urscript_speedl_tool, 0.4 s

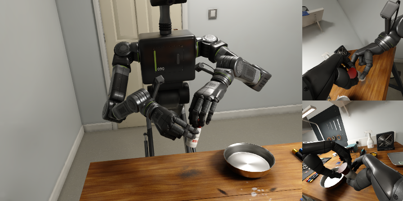R 101 397 671, 83 55 -14, 0 -24 -97, 26, tips 15 25 124, 23 67 125, 6 66 125, -10 42 56, -22 42 51. L 117 366 685, -31 92 -24, 56 38 73, 28, tips 15 -26 125, 21 -67 126, 4 -71 126, -12 -63 122, -28 -64 109. Camera 518, -3 39 92, 100 8 0

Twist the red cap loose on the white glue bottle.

speedl(in_tool([0.000, 0.000, 0.000, 0.00, 0.00, 0.00]), a=5) # right
rq_move(224) # right
set_thumb([0.000, 0.000, 0.000]) # right
set_index([0.000, 0.000, 0.000]) # right
set_middle([0.000, 0.000, 0.000]) # right
set_ring([0.000, 0.000, 0.000]) # right
set_little([0.000, 0.000, 0.000]) # right
speedl(in_tool([0.000, 0.000, 0.001, 0.00, 0.00, 0.00]), a=5) # left
rq_move(233) # left
set_thumb([0.004, -0.050, -0.017]) # left
set_index([-0.002, 0.029, -0.010]) # left
set_middle([0.000, 0.017, -0.005]) # left
set_ring([0.000, 0.003, 0.000]) # left
set_little([0.000, 0.003, 0.000]) # left
